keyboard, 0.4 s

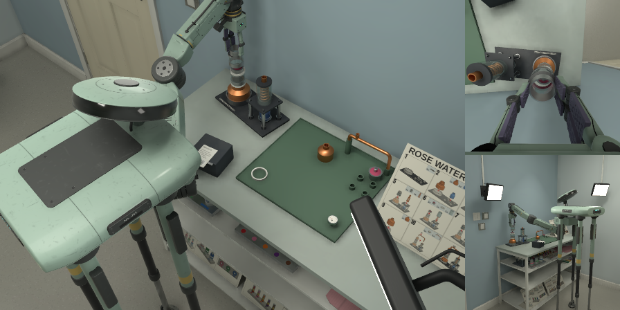R -66 1178 1577, 0 100 -1, -68 1 73, 45. Base. Camera 1442, -5 75 66, 100 7 0

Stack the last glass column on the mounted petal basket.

> f13 w3 x9
